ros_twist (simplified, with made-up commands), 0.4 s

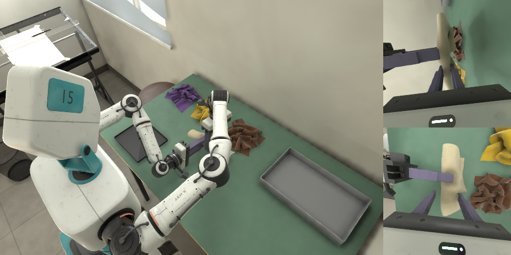R 552 -69 133, -12 0 -99, 99 1 -12, 73. L 546 -13 110, 98 1 -18, -18 0 -98, 22. Base. Camera 82 -532 1025, 40 52 -76, 74 -67 -7

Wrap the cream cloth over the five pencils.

right_twist: {linear: {x: -0.003, y: 0.005, z: -0.056}, angular: {x: 0.00, y: 0.00, z: 0.00}}
right_gripper: {position: 0.073}
left_twist: {linear: {x: 0.000, y: 0.000, z: 0.000}, angular: {x: 0.00, y: 0.00, z: 0.00}}
left_gripper: {position: 0.019}
cmd_vel: {linear: {x: 0.000, y: 0.000}, angular: {z: 0.000}}
